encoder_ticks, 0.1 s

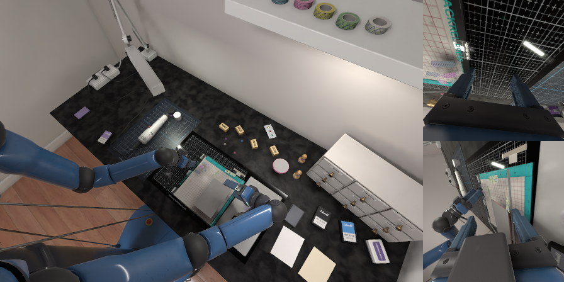R joints 19 27 54 51 -107 -24, 528 -191 99, -13 83 -54, 8 -54 -84, 77. L joints -25 -1 93 -14 -72 35, 490 86 26, 41 7 -91, -15 99 1, 75. Torso joints 714. Camera 334 -348 985, 29 39 -88, 73 -68 -6
2260,2350,2661,2631,832,1777,77,1769,2036,3106,1884,1233,2449,75,714

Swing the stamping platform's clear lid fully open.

2260,2346,2679,2651,817,1796,76,1766,2037,3105,1889,1236,2448,76,714
